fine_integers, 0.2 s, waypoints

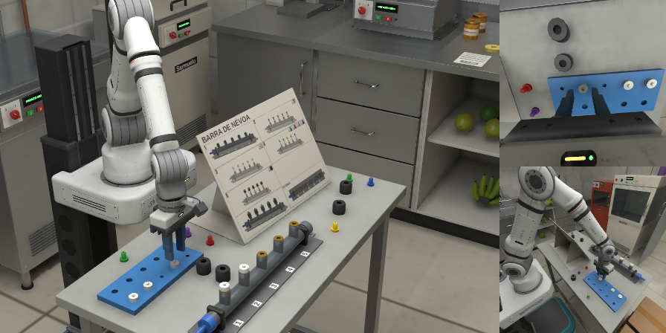R 426 -261 60, 0 0 -100, 0 -100 0, 34. Camera 1303 -1326 987, -47 75 -46, 85 53 -1
42607,-26120,5966,-31379,-48,22,3394

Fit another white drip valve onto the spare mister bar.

42301,-26119,5045,-31397,29,78,3394
